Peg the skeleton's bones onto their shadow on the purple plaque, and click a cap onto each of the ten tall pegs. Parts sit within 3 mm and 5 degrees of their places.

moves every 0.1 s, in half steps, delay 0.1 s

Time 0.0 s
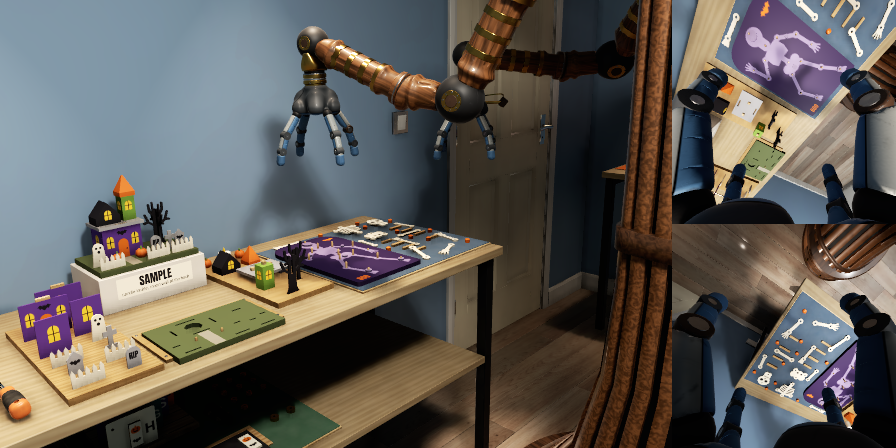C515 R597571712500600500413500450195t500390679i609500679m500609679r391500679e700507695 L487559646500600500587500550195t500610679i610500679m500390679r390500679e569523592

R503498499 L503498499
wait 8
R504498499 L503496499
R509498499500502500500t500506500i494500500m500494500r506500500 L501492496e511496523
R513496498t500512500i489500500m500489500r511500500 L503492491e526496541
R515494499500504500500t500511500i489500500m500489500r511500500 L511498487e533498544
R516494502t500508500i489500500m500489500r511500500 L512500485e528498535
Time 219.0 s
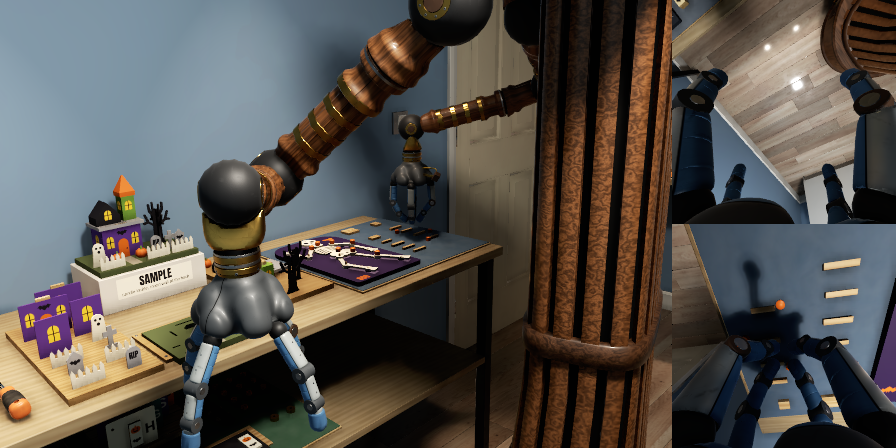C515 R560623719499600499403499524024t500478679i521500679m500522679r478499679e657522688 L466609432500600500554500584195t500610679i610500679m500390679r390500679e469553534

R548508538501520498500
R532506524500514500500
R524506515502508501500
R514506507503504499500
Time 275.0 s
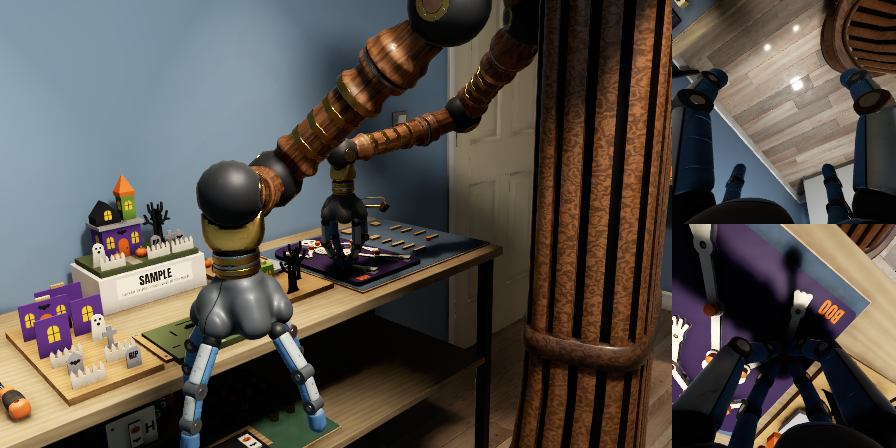C515 R502628637500600500414500449014t500483679i517500679m500517679r483500679e591540688 L466609432500600500554500584195t500610679i610500679m500390679r390500679e469553534

R503494499t500505500i495500500m500494500r505500500
R502498501t500505500i495500500m500494500r505500500
R502502501t500505500i495500500m500494500r506500500
R503510499t500500499i494500500m500499499r501500499
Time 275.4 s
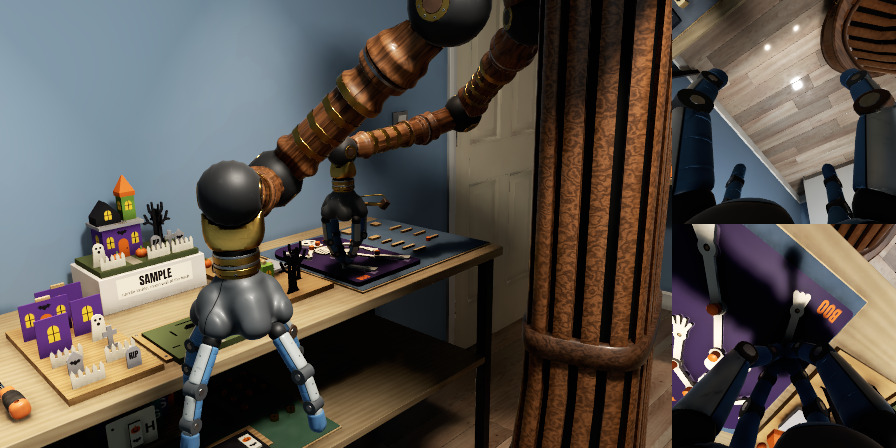C515 R502627637500600500414500449005t500488680i513500680m500512680r487500680e591540689 L466609432500600500554500584195t500610679i610500679m500390679r390500679e469553534

R503518499t500503498i495500497m500494496r505500497
R502524501t500507496i492500494m500489494r510500494
R502528501t500507497
hold
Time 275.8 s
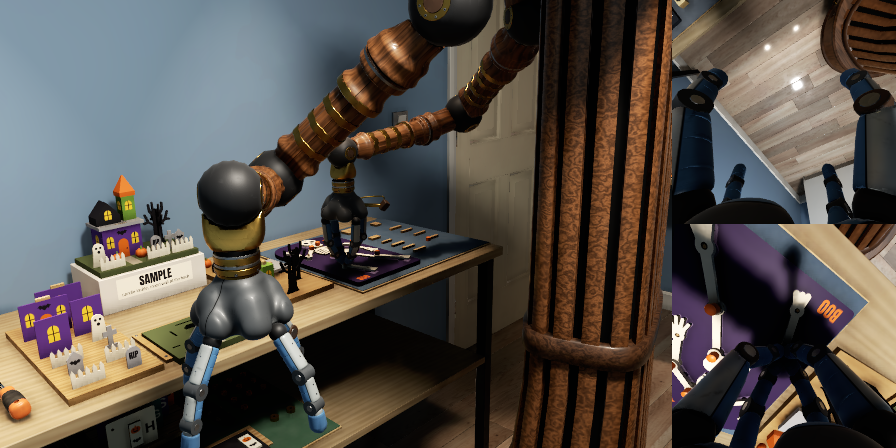C515 R502628637500600500414500450004t500488679i512500679m500512680r488499679e591540688 L466609431500600500554500584195t500610679i610500679m500390679r390500679e469553534

hold
R504512499t500503499i496500498m500495498r505500498
R504498499t500500499i499500500m500499500r500500501
R504486501t500499500i501500500m500501500r499500500
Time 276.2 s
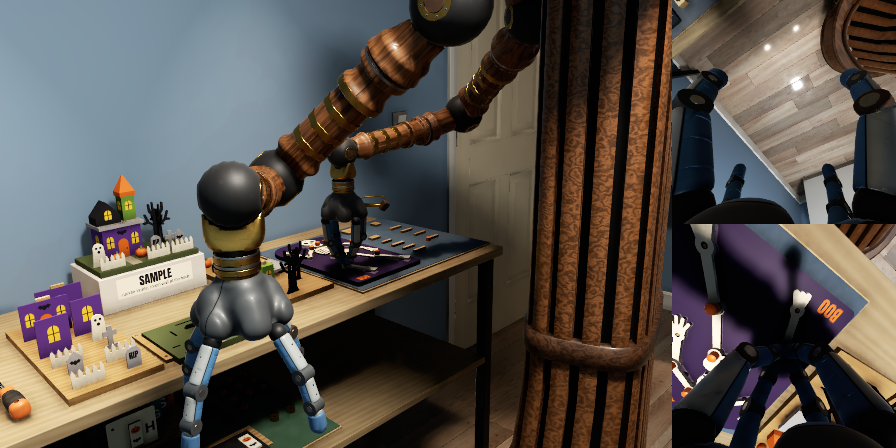C515 R502627637500600500414500449005t500488679i513500679m500512680r487500680e591540688 L466609432500600500554500584195t500610679i610500679m500390679r390500679e469553534

R509474505500502500500t500498499i502500499m500501499r498500499
R529472525500504500500t500496500i504500500m500505499r496500499e530480517
R551478548500506500500t500491500i509500500m500510499r491500499e558476523
R569486569500508500500t500493500i507500500m500509500r493500500e585474524
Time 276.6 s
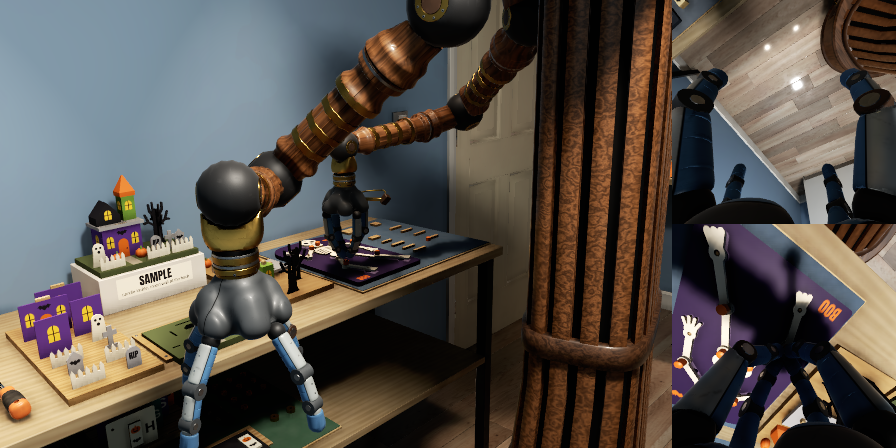C515 R505623641500600500413500451011t500484679i515500679m500515679r485500679e598537692 L465609432500600500554500584195t500610679i610500679m500390679r390500679e469553533

R578490580500508500500i505500500m500506500e599474520
R582496586500510500500m500502500e605472516
R584498587500510500500
R584500587500510500500
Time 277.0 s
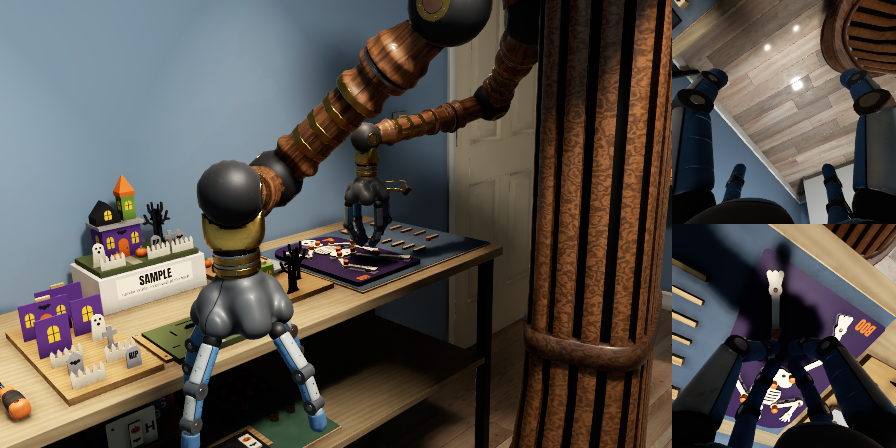C515 R522621659499600500409499458024t500478679i522500679m500522679r479500679e622530695 L466609432500600500554500584195t500610679i610500679m500390679r390500679e469553533

R582500586501510498500
R583500584501510498500
R583502584501510498500
R581504584500510500500e576466489
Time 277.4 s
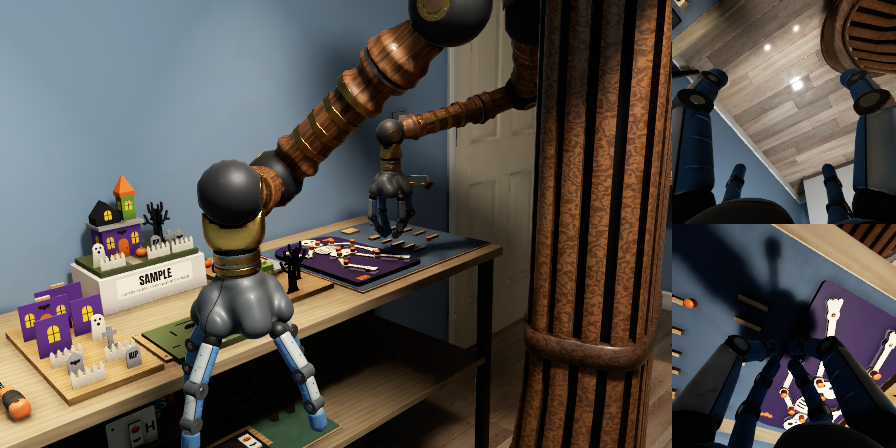C515 R541621678499600500407499464024t500478679i522500679m500522679r479500679e643524693 L466609432500600500554500584195t500610679i610500679m500390679r390500679e469553533

R577504582500508500500
R570506571501508498500
R562508560501508498500
R548508549500506500500
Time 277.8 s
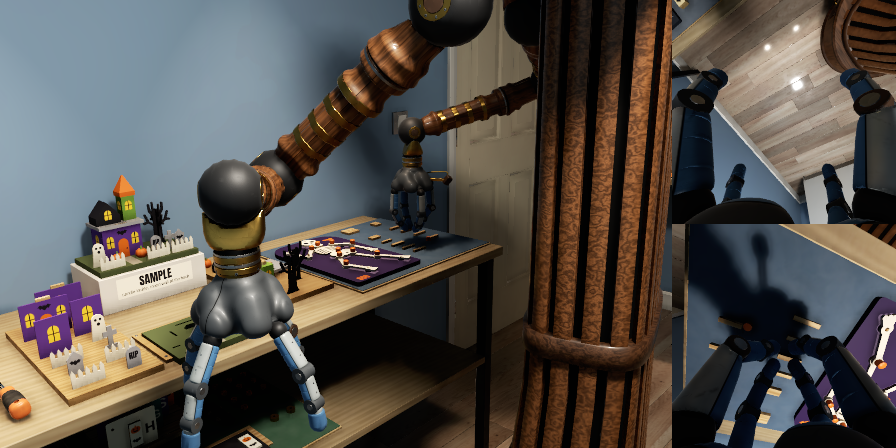C515 R557623695500600499404500471024t500478679i522500679m500522679r479500679e657519689 L466609432500600500554500584195t500610679i610500679m500390679r390500679e469553534

R537506539502504501500
R526506524
R517506517501502498500
R512506508
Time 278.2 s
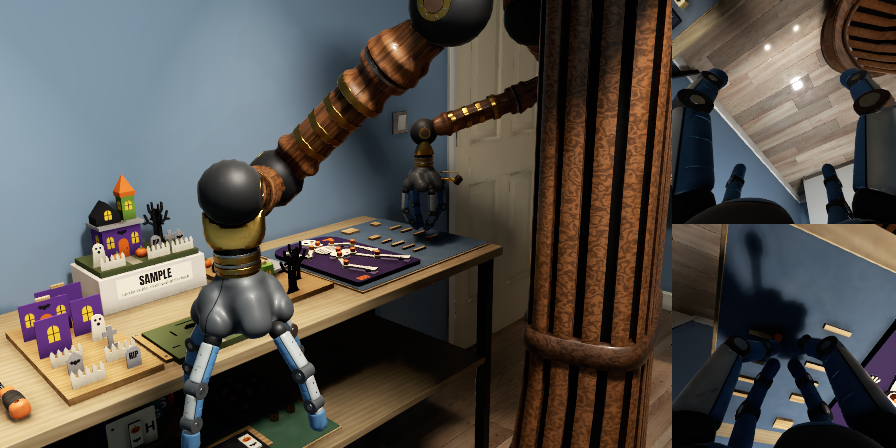C515 R564625703499600500404499473024t500478679i522500679m500522679r479500679e661518687 L466609432500600500554500584195t500610679i610500679m500390679r390500679e469553534

R506504502
hold
R501498498
hold
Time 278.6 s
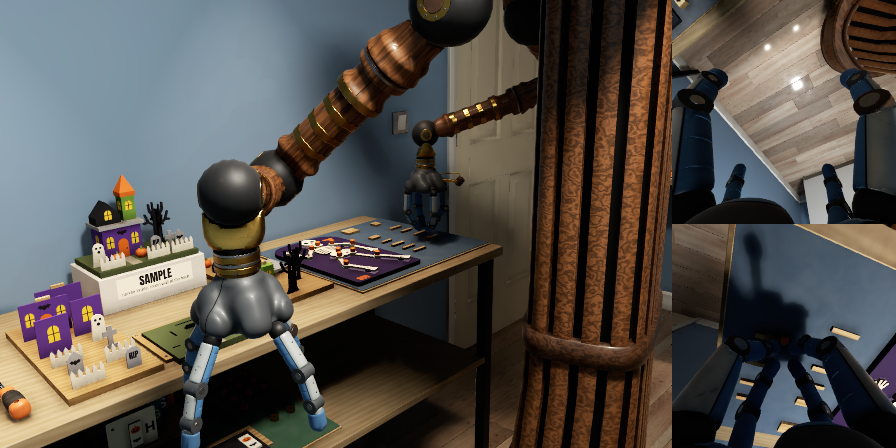C515 R565626704500600500404500474024t500478679i522500679m500522679r479500679e661518687 L466609432500600500554500584195t500610679i610500679m500390679r390500679e469553534

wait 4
R499498496
hold
hold
hold
R501498496502496501500t500505500i495500500m500495500r505500500
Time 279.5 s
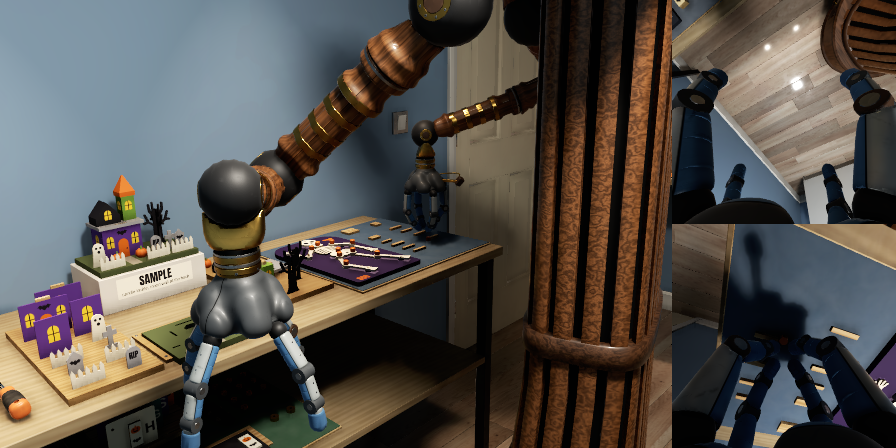C515 R565626704500600500404500474024t500478679i522500679m500522679r479500679e661518687 L466609432500600500554500584195t500610679i610500679m500390679r390500679e469553534

R503498497502490501500
R504500495500488500500t500505500i495500500m500495500r506500500
R504500495500488500500t500505500i495500500m500494500r506500500
R504500495500486500500t500505500i495500500m500495500r506500500
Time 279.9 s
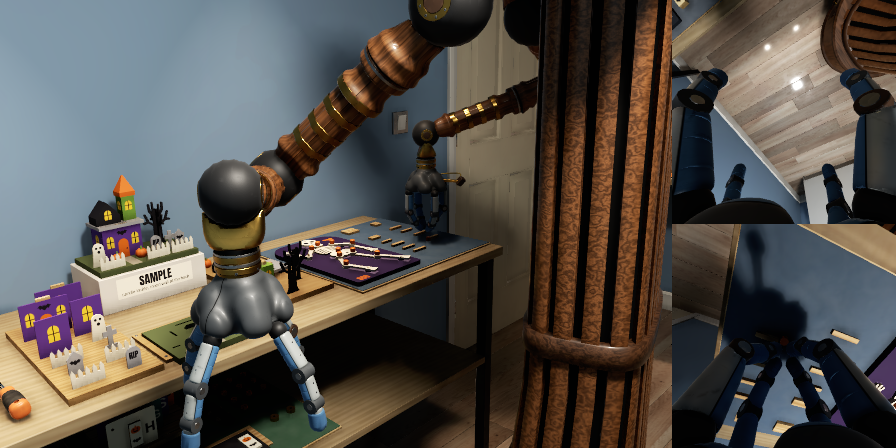C515 R566626703500600500406500466012t500485679i516500679m500516679r485500679e662517688 L466609432500600500554500584195t500610679i610500679m500390679r390500679e469553534

R504500495499486502500t500505500i494500500m500494500r506500500
R504502495499486502500t500505500i494500499m500494499r507500499
R504502495500486500500t500506500i494500500m500494500r507500499
R504502495500488500500t500504499i496500499m500497499r504500498
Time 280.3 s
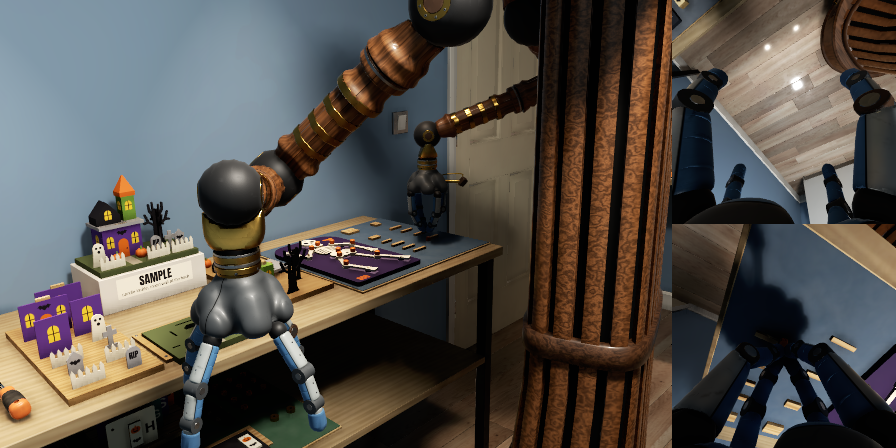C515 R566627703499600500410499457004t500488680i512500680m500512680r488500681e662516688 L466609432500600500554500584195t500610679i610500679m500390679r390500679e469553534

R504504495500488500500t500506497i491500496m500491496r510500495
R503508497t500507496i490500495m500490495r511500495
R501510496500496500500
R501510496
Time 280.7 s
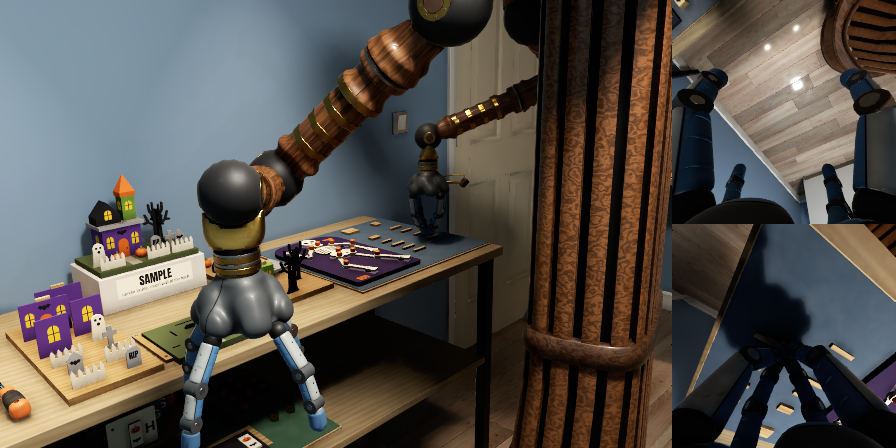C515 R567629702499600500413499451002t500490680i511500681m500511681r489500681e662516688 L466609432500600500554500584195t500610679i610500679m500390679r390500679e469553534

R501508498t500506497i492500496r510500495
R501508498r509500495
R501508498r509501495
R501506496m501492496
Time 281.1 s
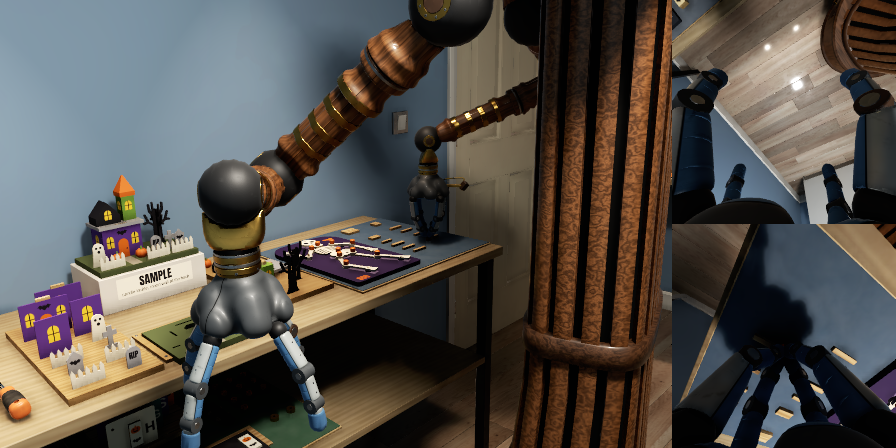C515 R567631702500600499413499450002t500489680i511500681m500511681r489500681e661517688 L466609432500600500554500584195t500610679i610500679m500390679r390500679e469553534

Rt500505497
R501498490t500508495i489500493m500488493r513501493
R502498484r513500493
R502500484t500508496i489500494e497498503
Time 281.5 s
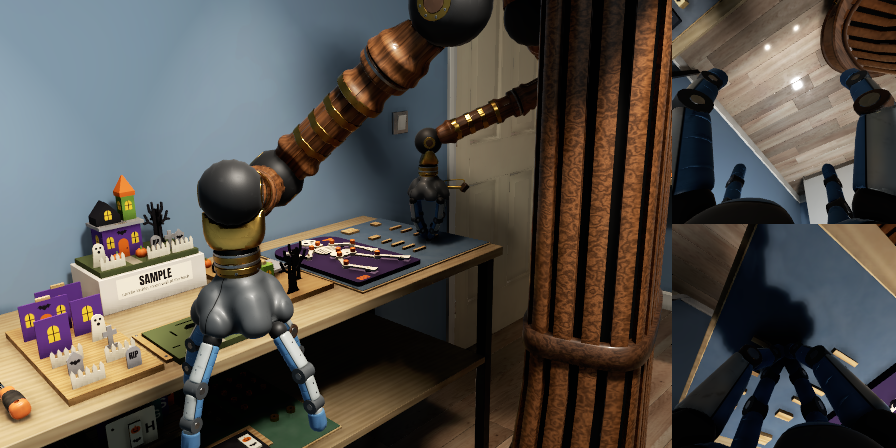C515 R567632701500600499413499450002t500490680i511500680m500511681r489500681e661518687 L466609432500600500554500584195t500610679i610500679m500390679r390500679e469553534

R500500487m500489494
Rt500504497i494500496m500493495r508500495
Rt500495498i503500497m500503497r497500497
R501498496t500487502i509500499m500509499r490500498
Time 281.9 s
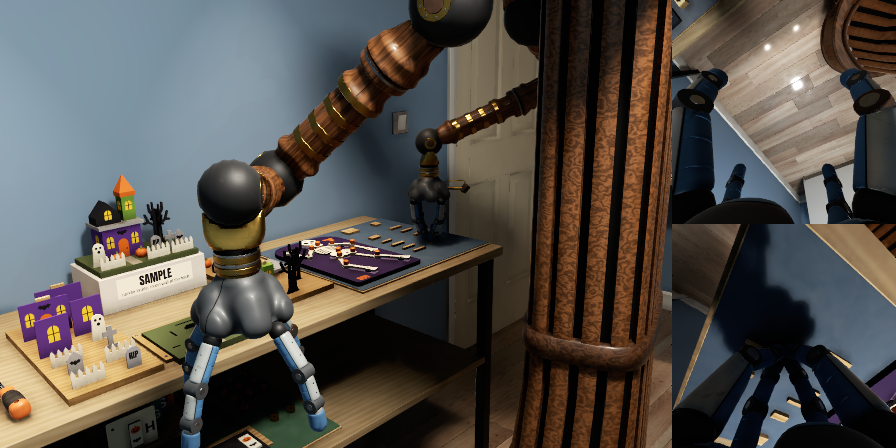C515 R567632699500600500413499450003t500489680i512500680m500511680r489500681e661517688 L466609432500600500554500584195t500610679i610500679m500390679r390500679e469553534

Rt500490500i509500500m500509500r490500499
Rt500495500i507500501m500507501
R501498498
hold
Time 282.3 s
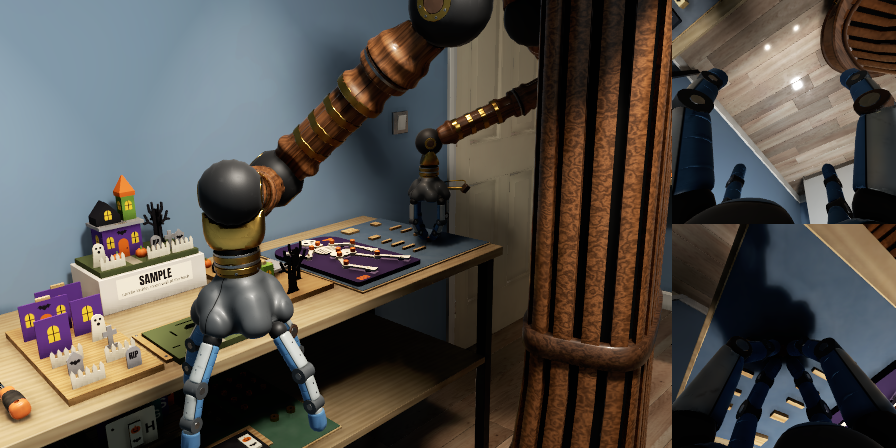C515 R567632699500600499413499450021t500479679i520500679m500520679r480500679e661517688 L466609432500600500554500584195t500610679i610500679m500390679r390500679e469553534

R501500498
R501506498
R501512498
R501512496
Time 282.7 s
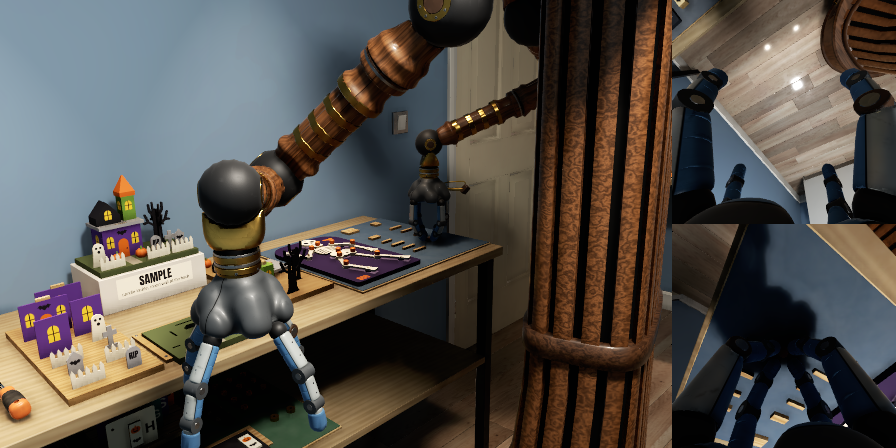C515 R567633699500600499413499450022t500479679i521500679m500521679r479500679e661518687 L466609432500600500554500584195t500610679i610500679m500390679r390500679e469553534

R501508498
R501504498
hold
Rt500499500
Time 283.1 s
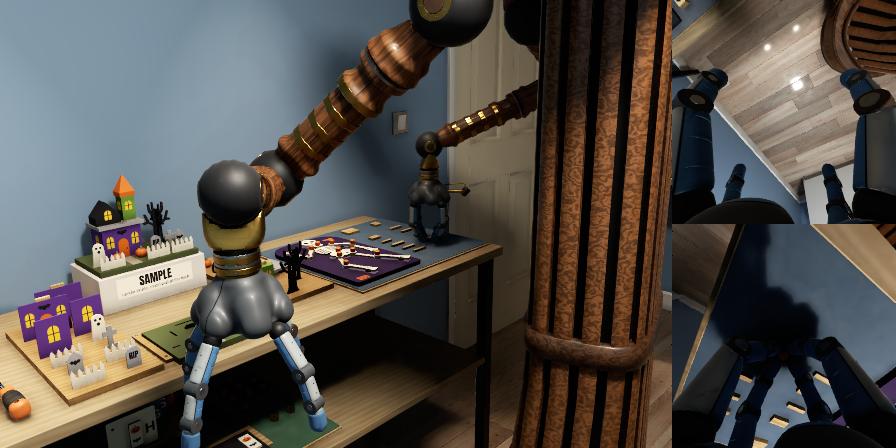C515 R567634699500600500413500450022t500479679i521500679m500521679r479500679e661519687 L466609432500600500554500584195t500610679i610500679m500390679r390500679e469553534

Rt500505500i495500500m500494500r505500500
hold
Rt500506500i494500500r506500500
Rt500502499i496500498m499495498r504500498
Rt500505497i492500496m499491495r508500496
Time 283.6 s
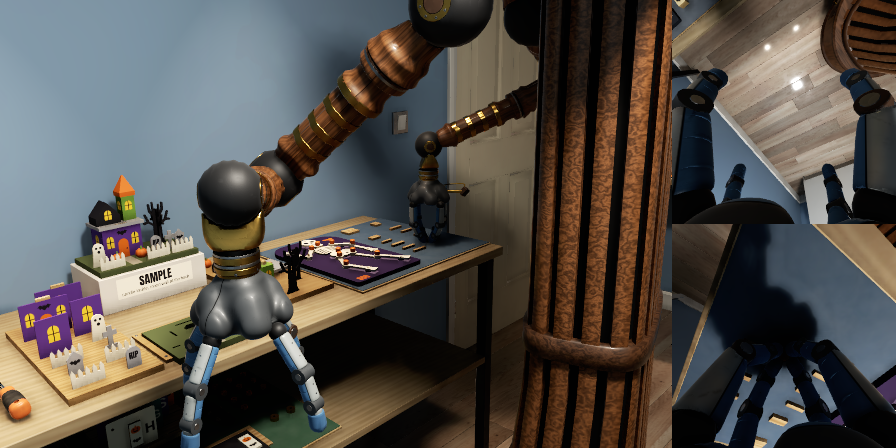C515 R566634699499600499413499450013t500485679i516500679m501517680r484500679e661519687 L466609432500600500554500584195t500610679i610500679m500390679r390500679e469553534

Rt500508495i489500493m499486492r512500493
Ri489500494m500487493
Rm500488494
R503502499
hold
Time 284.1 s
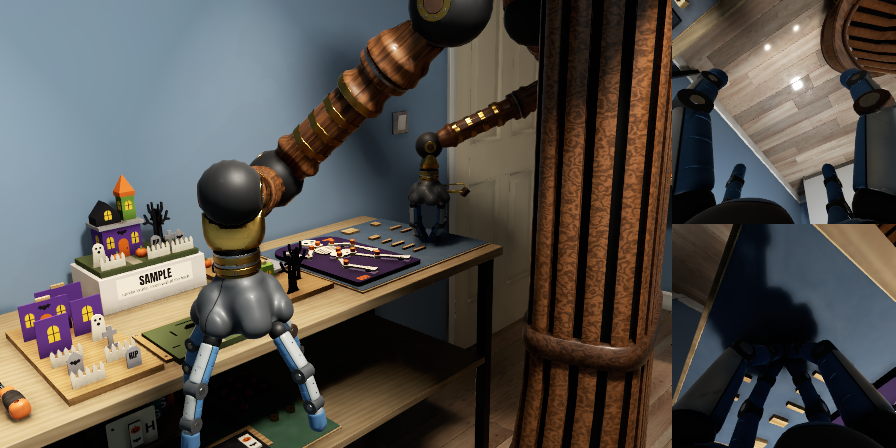C515 R567634699499600499413499450010t500486678i514500678m500515678r485500678e661519687 L466609432500600500554500584195t500610679i610500679m500390679r390500679e469553534

hold
R503490499
R503474499
R491460495
R477454486
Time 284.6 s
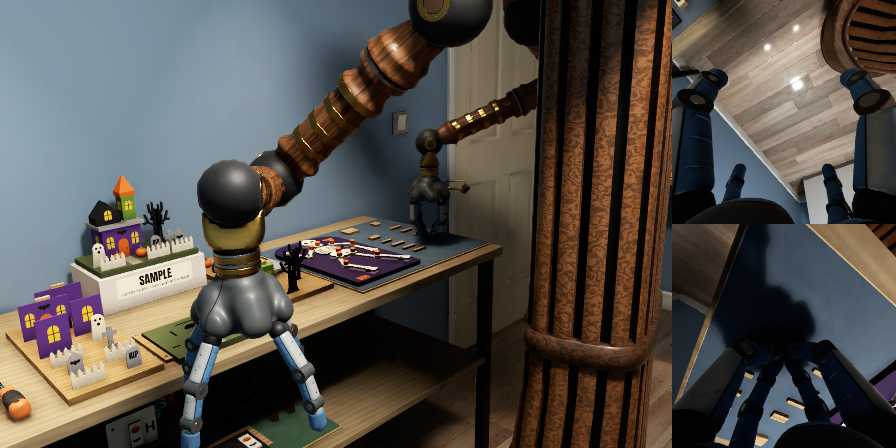C515 R566630699499600499413499450009t500486678i514500678m501515678r485500678e661517688 L466609432500600500554500584195t500610679i610500679m500390679r390500679e469553534

R448454473
R418460461
R398474451
R392486447
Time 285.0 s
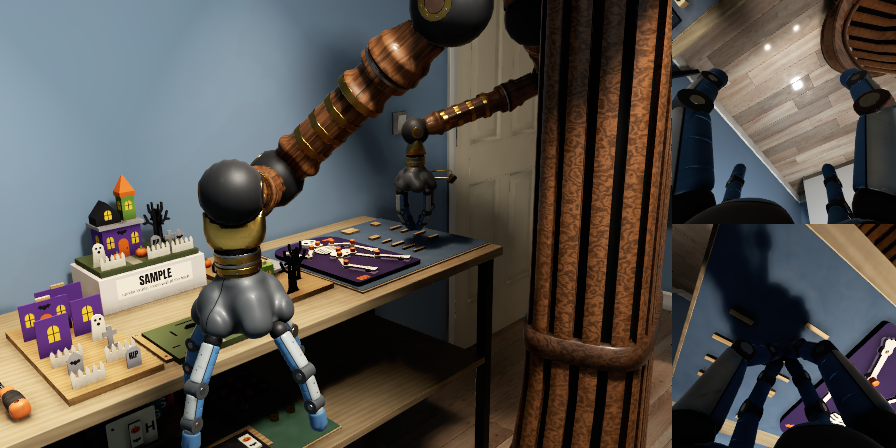C515 R550622692500600500413499450009t500486678i514500678m501515678r485500678e649518693 L466609432500600500554500584195t500610679i610500679m500390679r390500679e469553534

R390494446e388528524
R389496448e385524519
R390498446e383526512
R390498446
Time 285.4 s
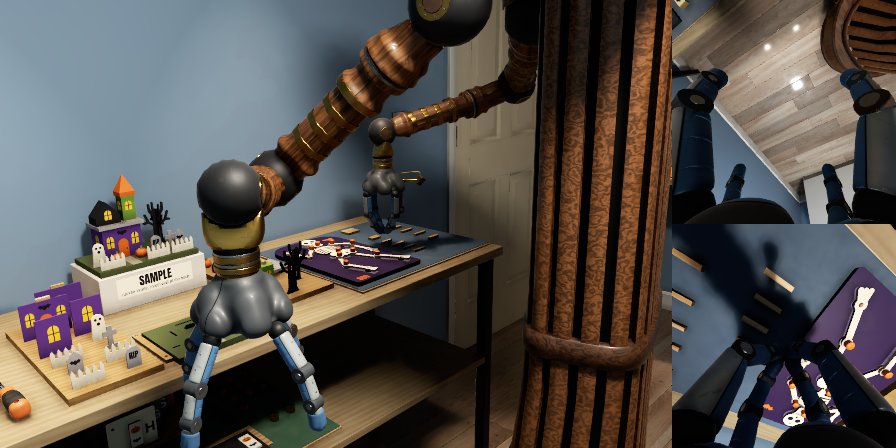C515 R522621679500600499413500450009t500486678i514500678m501515678r485500678e625523698 L466609432500600500554500584195t500610679i610500679m500390679r390500679e469553534

R390500444
R392500447
R392502447e382516486
R395502450i490501495r511499495e383510482
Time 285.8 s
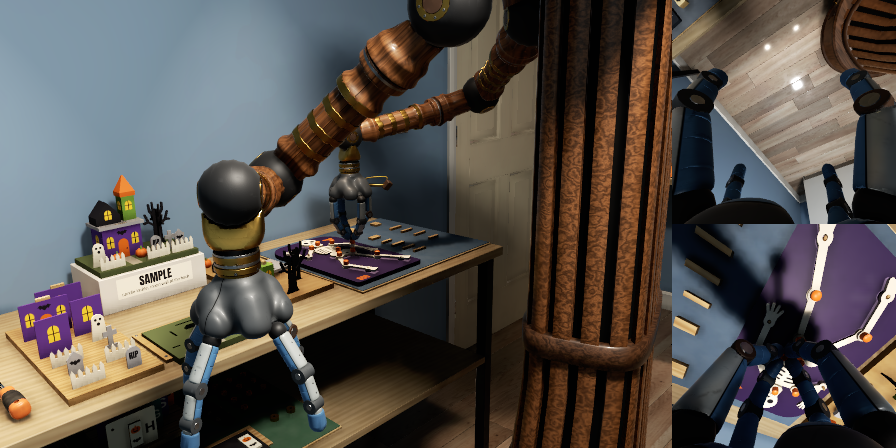C515 R501622669500600499413500450009t500486678i514500678m501515678r485500678e599528696 L466609432500600500554500584195t500610679i610500679m500390679r390500679e469553534

R406504454
R418504461
R435504468
R451504476
